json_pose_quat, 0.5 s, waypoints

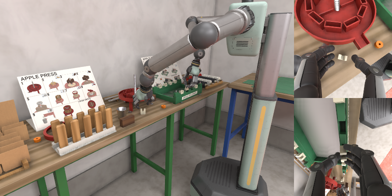R 362 8 104, 24 15 -96, -93 31 -19, 9, tips 0 -13 144, 23 10 146, 0 13 146, -23 10 146. L 536 379 71, 36 -49 -79, -81 -59 0, 44, tips 0 32 145, 23 -30 146, 0 -30 147, -23 -30 147. Base. Camera 41 1343 499, 41 -85 -34, -90 -43 -1
{"right": {"position": [0.362, 0.008, 0.104], "rotation": [0.144, -0.588, 0.796, -0.013], "gripper": 0.009, "thumb": [0.000, -0.013, 0.144], "index": [0.023, 0.010, 0.146], "middle": [0.000, 0.013, 0.146], "ring": [-0.023, 0.010, 0.146]}, "left": {"position": [0.536, 0.379, 0.071], "rotation": [0.146, 0.844, -0.429, 0.286], "gripper": 0.044, "thumb": [0.000, 0.032, 0.145], "index": [0.023, -0.030, 0.146], "middle": [0.000, -0.030, 0.147], "ring": [-0.023, -0.030, 0.147]}, "base": [0.000, 0.000, 0.000]}

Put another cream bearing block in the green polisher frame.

{"right": {"position": [0.361, 0.009, 0.092], "rotation": [0.149, -0.588, 0.794, -0.026], "gripper": 0.000, "thumb": [0.000, -0.011, 0.143], "middle": [0.000, 0.009, 0.145]}, "left": {"position": [0.536, 0.378, 0.034], "rotation": [0.145, 0.844, -0.429, 0.286], "gripper": 0.028, "thumb": [0.000, 0.025, 0.145], "index": [0.023, -0.021, 0.147], "middle": [0.000, -0.023, 0.147], "ring": [-0.023, -0.023, 0.147]}}
